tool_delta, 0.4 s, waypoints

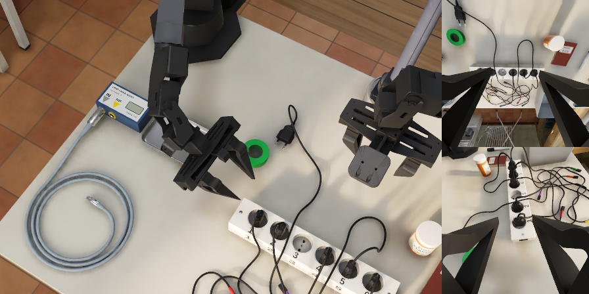R 36 987 434, 65 65 -40, -56 5 -83, 46. L 251 870 423, 0 100 -5, 84 -3 -54, 66. Camera 1128, 0 89 46, 100 0 0

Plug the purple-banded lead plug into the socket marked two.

R500499498499501499500 L500500500500500500500
